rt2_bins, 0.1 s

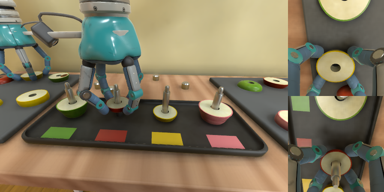R 355 37 35, -1 0 -100, 68 -73 0, 39, tips 0 -26 122, 26 0 123, 0 26 123, -26 0 123. L 529 317 26, 0 -1 -100, -75 -66 1, 48, tips 0 30 123, 31 0 123, 0 -31 123, -30 0 124. Base. Head -2 30. Camera 168 -3 154, 86 -3 -50, -3 -100 0

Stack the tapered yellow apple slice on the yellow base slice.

0 128 127 125 128 128 128 206 128 128 128 129 128 128 128 129 128 127 128 129 128 128 128 128 128 128 190 128 128 128 126 128 127 128 128 128 128 128 127 128 128 128 128 128
